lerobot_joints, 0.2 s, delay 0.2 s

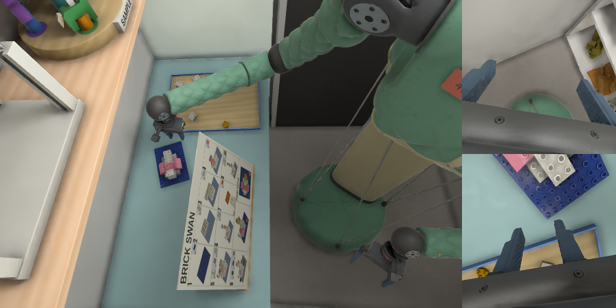R joints -20 29 34 102 35 -98 -51, 399 -730 95, 1 0 -100, 48 -88 0, 41. L joints -17 36 -46 121 -16 -66 61, 362 144 -11, 50 0 -86, 0 -100 0, 110. Torso joints 915. Base. Camera 594 -147 1049, -26 -33 -91, -62 77 -11
{"right_j1.pos": -19.8, "right_j2.pos": 29.1, "right_j3.pos": 33.7, "right_j4.pos": 102.3, "right_j5.pos": 35.3, "right_j6.pos": -98.0, "right_j7.pos": -50.9, "right_grip.pos": 37, "left_j1.pos": -17.0, "left_j2.pos": 36.0, "left_j3.pos": -46.1, "left_j4.pos": 121.1, "left_j5.pos": -15.8, "left_j6.pos": -66.3, "left_j7.pos": 61.1, "left_grip.pos": 100, "t1.pos": 915.5, "forward.pos": 0.0, "left.pos": 0.0, "turn_left.pos": 0.0}

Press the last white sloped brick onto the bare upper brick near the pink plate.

{"right_j1.pos": -23.6, "right_j2.pos": 23.6, "right_j3.pos": 43.8, "right_j4.pos": 103.2, "right_j5.pos": 33.2, "right_j6.pos": -99.1, "right_j7.pos": -41.1, "right_grip.pos": 37, "left_j1.pos": -17.0, "left_j2.pos": 35.9, "left_j3.pos": -46.1, "left_j4.pos": 121.0, "left_j5.pos": -15.9, "left_j6.pos": -66.3, "left_j7.pos": 61.1, "left_grip.pos": 100, "t1.pos": 915.7, "forward.pos": 0.0, "left.pos": 0.0, "turn_left.pos": 0.0}
